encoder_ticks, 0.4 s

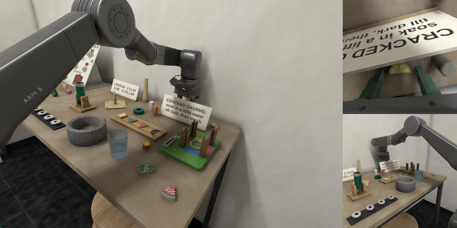R joints -4 68 28 0 83 12, 798 -18 818, 0 0 -100, 15 99 0, 56. Torso joints 350. Base. Camera 192 -328 1114, 77 48 -43, 56 -82 9
2007,2827,2369,2050,2995,2187,56,350,0,0,2048

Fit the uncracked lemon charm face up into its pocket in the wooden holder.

2007,2827,2368,2050,2996,2187,16,350,0,0,2048
